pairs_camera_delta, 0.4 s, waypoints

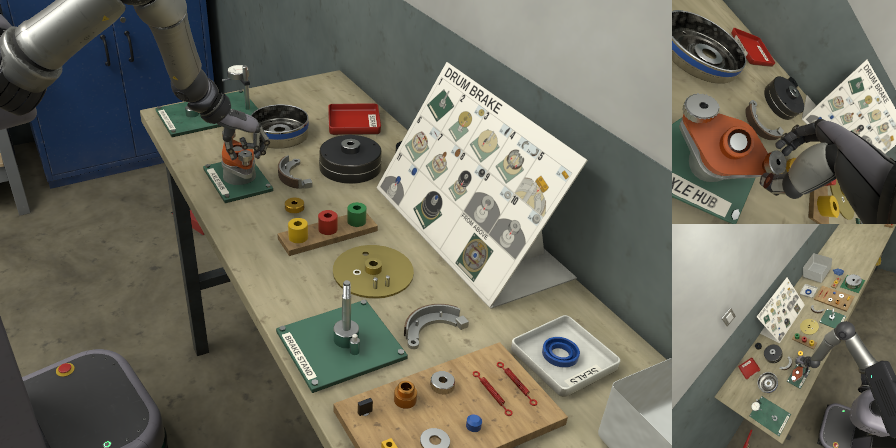R -187 -146 1568, 0 80 60, 97 -15 21, 35, tips 12 15 104, 20 63 105, 5 63 105, -8 34 55. Base. Camera 898, 0 -81 -59

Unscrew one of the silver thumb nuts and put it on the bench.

position x=-1 y=+0 z=+0 rotation rx=-0.5 ry=+48.8 rz=+35.9 grip=-1 thumb thumb_x=+0 thumb_y=+0 thumb_z=+0 index index_x=+0 index_y=+0 index_z=+0 middle middle_x=+0 middle_y=+0 middle_z=+0 ring ring_x=+0 ring_y=+0 ring_z=+0 | base forward=+0 left=+0 turn_left=+0.0
